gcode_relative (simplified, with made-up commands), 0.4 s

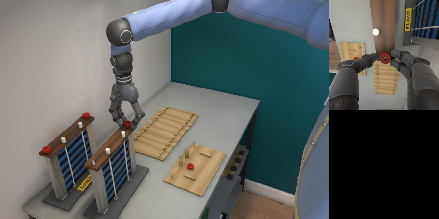R 805 -131 275, 0 1 -100, 100 -3 0, 35, tips 0 -29 177, 15 28 178, -15 29 178. Base. Camera 218 637 907, 41 -75 -52, -88 -47 -2

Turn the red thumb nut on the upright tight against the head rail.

G91 G1 X-0.2 Y-1.9 Z6.2 A0.1 B0.1 C29.2 S35.0
M100 (middle) 0.0 -1.1 -0.3
